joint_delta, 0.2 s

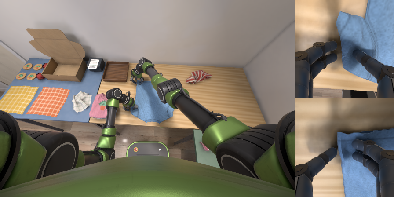R joints -22 50 25 41 -63 97, 665 89 18, 0 0 -100, 0 -100 0, 25, tips 0 -22 145, 12 20 147, -12 20 147. L joints -3 -6 108 41 -99 98, 418 131 19, 0 0 -100, -4 -100 0, 25, tips 0 22 145, 12 -21 146, -12 -20 147. Torso joints 643. Base. Head 0 63. Camera 96 0 829, 45 0 -89, 0 -100 0

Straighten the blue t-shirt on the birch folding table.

R502492511501495501492t500504500i500495500m500495500 L494500498497504503493t500496500i500503500m500505500 B500500500
